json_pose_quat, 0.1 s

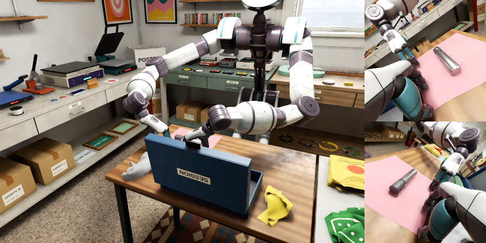R 748 -309 827, 0 1 -100, 1 100 1, 44, tips 21 26 153, 30 90 155, 6 90 154. L 747 -113 823, 0 0 -100, 1 100 0, 44, tips 21 -25 153, 30 -90 155, 6 -90 154. Base. Camera 1655 294 1456, -80 -42 -42, -45 89 -2
{"right": {"position": [0.748, -0.309, 0.827], "rotation": [0.000, -0.004, -1.000, -0.003], "gripper": 0.044, "thumb": [0.021, 0.026, 0.153], "index": [0.030, 0.090, 0.155], "middle": [0.006, 0.090, 0.154]}, "left": {"position": [0.747, -0.113, 0.823], "rotation": [0.001, -0.005, -1.000, -0.002], "gripper": 0.044, "thumb": [0.021, -0.025, 0.153], "index": [0.030, -0.090, 0.155], "middle": [0.006, -0.090, 0.154]}, "base": [0.000, 0.000, 0.000]}

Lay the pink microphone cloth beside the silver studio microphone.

{"right": {"position": [0.748, -0.308, 0.823]}, "left": {"position": [0.747, -0.113, 0.818], "rotation": [0.001, -0.007, -1.000, -0.002]}}
